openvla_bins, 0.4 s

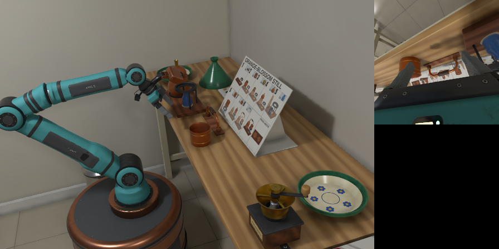R -79 -70 1668, 64 65 40, 0 -53 85, 110. Camera 872, -9 -86 -50

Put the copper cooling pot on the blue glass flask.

148 136 96 131 139 145 254
